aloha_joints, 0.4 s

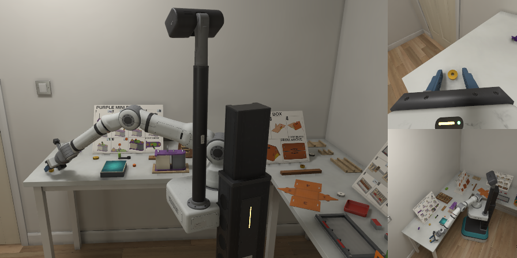R joints -57 69 57 -78 19 -88, 592 695 26, 67 44 -60, 55 -83 0, 48. Torso joints 443. Base. Camera -1053 566 711, 88 -36 -30, -37 -93 1
[-1.000, 1.197, 0.992, -1.362, 0.336, -1.531, 0.44, 0.443, 0.000, 0.000, 0.000]

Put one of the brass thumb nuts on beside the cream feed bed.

[-0.998, 1.215, 0.978, -1.378, 0.333, -1.517, 0.44, 0.443, 0.000, 0.000, -0.001]
